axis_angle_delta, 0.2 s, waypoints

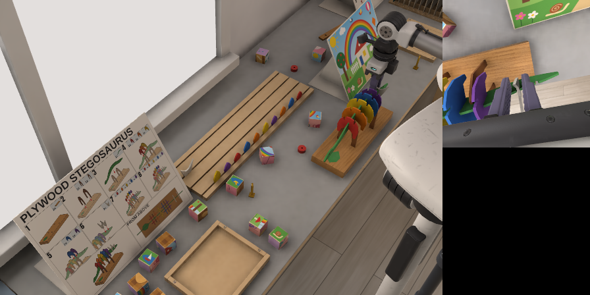R 596 -295 130, -1 0 -100, 26 -97 0, 18. Base. Camera -103 800 1232, 53 -38 -75, -59 -81 -1

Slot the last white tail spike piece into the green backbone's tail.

position: 1.0 3.0 7.0; rotation: 0.43 -0.20 0.88 0.5
base: 0.0 0.0 0.0
